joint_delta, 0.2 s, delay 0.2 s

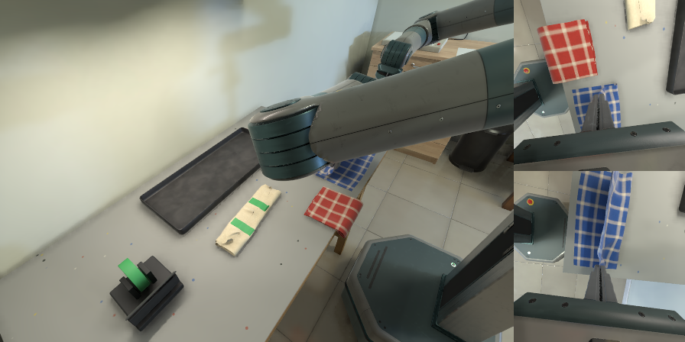R joints 61 39 -88 130 -124 87 1, 439 -120 857, 10 9 -99, 99 -1 10, 2. L joints 72 39 -101 130 58 -77 5, 440 130 857, 10 -9 -99, 99 1 10, 2. Torso joints 775. Base. Camera 259 740 1378, 47 -57 -67, -79 -61 -5

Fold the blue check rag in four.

R436491447554341532568498 L431491458555335455589498 B500500500
